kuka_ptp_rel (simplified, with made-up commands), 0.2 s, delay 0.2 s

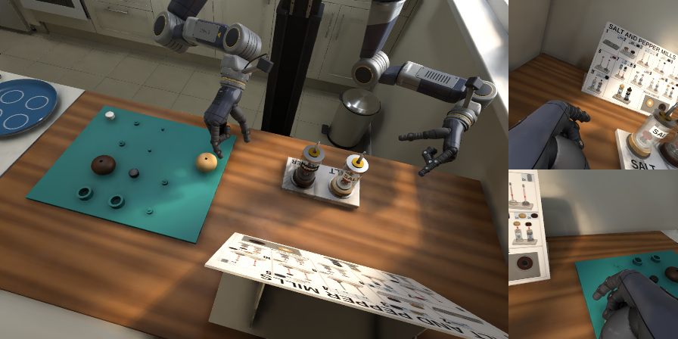R joints 37 40 -84 105 3 -82 100, 521 -68 961, 27 39 -88, 81 -58 0, 46, tips 15 5 124, 15 88 125, 7 43 74, -10 40 66, -22 39 59. L joints 79 15 -18 84 71 -93 -12, 403 391 951, 30 -81 -50, -94 -34 0, 72, tips 15 12 123, 15 -106 124, 6 -44 74, -10 -40 66, -22 -39 59. Torso joints 652. Base. Camera 928 48 1463, -57 -8 -82, -24 97 7

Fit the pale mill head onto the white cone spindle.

R: PTP_REL {A1 7.03, A2 -1.24, A3 -3.70, A4 -1.71, A5 0.05, A6 5.87, A7 -2.66}
L: PTP_REL {A1 -0.01, A2 0.00, A3 -0.01, A4 -0.15, A5 -0.01, A6 0.06, A7 -0.13}
L: GRIP(71.8)
